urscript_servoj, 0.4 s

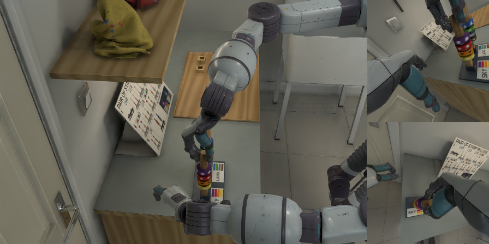R joints 103 -9 -93 67 72 -91 108, 685 320 240, -28 18 -94, 80 -49 -34, 21, tips 21 38 153, 34 78 154, 8 81 154. L joints 65 64 -55 74 119 -48 -61, 765 486 146, 17 -18 -97, -67 70 -25, 119, tips 22 14 152, 30 -130 154, 6 -130 154. Torso joints 527. Base. Camera 601 1229 1225, 12 -73 -67, -99 -12 -4
servoj([1.8051, -0.1574, -1.6293, 1.1709, 1.2611, -1.5942, 1.8902]) # right
rq_move(209) # right
set_thumb([0.021, 0.038, 0.153]) # right
set_index([0.034, 0.078, 0.154]) # right
set_middle([0.008, 0.081, 0.154]) # right
servoj([1.1272, 1.1202, -0.9593, 1.2915, 2.0694, -0.8384, -1.0651]) # left
rq_move(0) # left
set_thumb([0.022, 0.014, 0.152]) # left
set_index([0.030, -0.130, 0.154]) # left
set_middle([0.006, -0.130, 0.154]) # left
set_torso([0.527])
set_base([0.000, 0.000, 0.0000])

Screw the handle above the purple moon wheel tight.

servoj([1.7902, -0.1852, -1.6171, 1.1302, 1.2875, -1.6759, 2.1398]) # right
rq_move(241) # right
set_thumb([0.023, 0.061, 0.145]) # right
set_index([0.032, 0.068, 0.151]) # right
set_middle([0.008, 0.069, 0.150]) # right
servoj([1.1237, 1.1180, -0.9602, 1.2878, 2.0708, -0.8384, -1.0681]) # left
set_torso([0.528])
